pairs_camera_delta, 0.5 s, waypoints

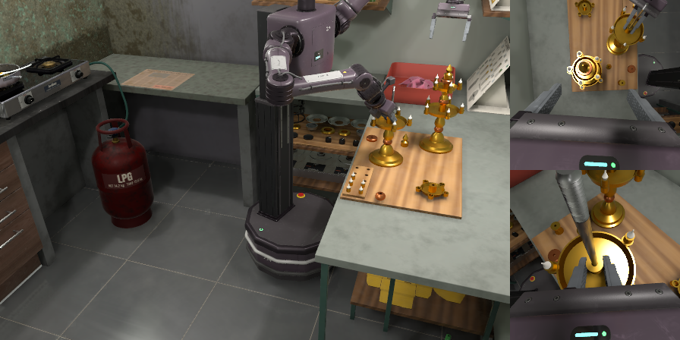R 523 -200 1830, 58 42 70, 57 41 -71, 25. L 744 -514 1827, -13 97 21, -89 -21 41, 110. Base. Camera 1763, -4 -86 -51

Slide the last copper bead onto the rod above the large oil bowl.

R: position x=+0 y=+1 z=+0 rotation rx=-0.2 ry=+0.4 rz=+0.2 grip=+13 | L: position x=+0 y=+0 z=+0 rotation rx=+0.1 ry=+0.3 rz=+0.1
